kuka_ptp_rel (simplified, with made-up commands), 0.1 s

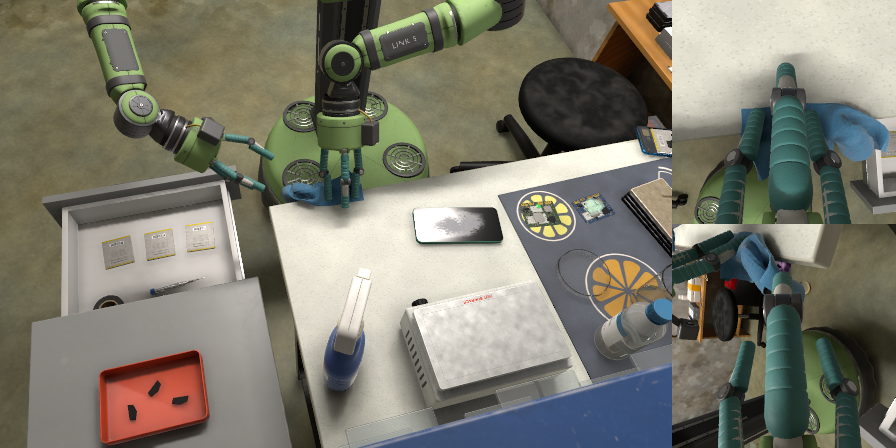R joints 43 87 -67 95 155 -52 -68, 442 -325 274, 35 79 -50, 69 -58 -43, 68. L joints 91 -16 -104 73 57 -74 121, 522 -188 282, 59 -8 -80, 28 -91 30, 44. Torso joints 561. Camera 1010 -369 1051, -48 17 -86, 25 97 5

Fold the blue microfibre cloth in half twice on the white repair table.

L: PTP_REL {A1 -0.28, A2 0.08, A3 -0.03, A4 -1.71, A5 -0.17, A6 1.56, A7 -2.40}
L: GRIP(44.2)
